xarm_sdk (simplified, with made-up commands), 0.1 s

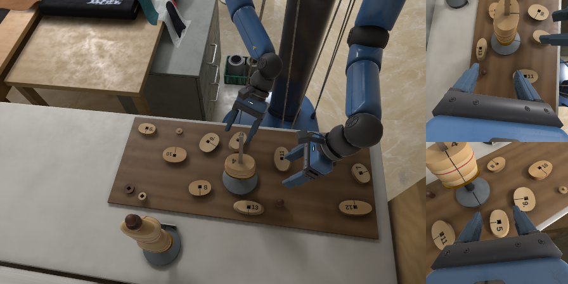R 454 3 68, 73 -6 -68, -4 -100 5, 66. L 526 196 135, 32 -47 -82, -93 -31 -19, 75. Base. Camera 883 218 891, -39 -29 -88, -50 86 -6
right.set_servo_cartesian([453.6, 2.7, 68.2, 175.5, -47.1, 1.1])
right.set_gripper_position(597)
left.set_servo_cartesian([525.8, 195.7, 135.2, -167.1, -32.6, -78.9])
left.set_gripper_position(681)
base.move(0.0, 0.0, 0.0)

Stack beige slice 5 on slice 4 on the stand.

right.set_servo_cartesian([453.7, 2.7, 59.9, 175.7, -47.0, 0.8])
left.set_servo_cartesian([525.9, 195.8, 135.2, -167.1, -32.6, -78.9])
base.move(0.0, 0.1, 0.0)
